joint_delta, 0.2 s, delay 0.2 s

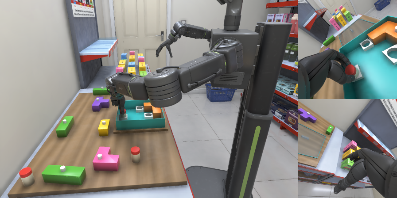R joints 118 92 -103 133 -105 74 -137, 417 -336 242, 0 0 -100, 100 0 0, 81, tips 13 -10 103, 18 89 104, 3 90 105, -11 90 102, -24 88 86. L joints 76 58 -90 99 98 -47 -24, 513 191 71, -6 -1 -100, -51 86 2, 26, tips 12 -18 105, 20 -57 105, 5 -56 105, -8 -36 47, -18 -35 43. Torso joints 693. Base. Camera 151 944 490, 26 -88 -40, -96 -28 -2

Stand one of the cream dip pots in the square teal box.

Rt500500500 L500500500500500500500507t500504500i500495500m500494500r500501500l500500500 B500500500
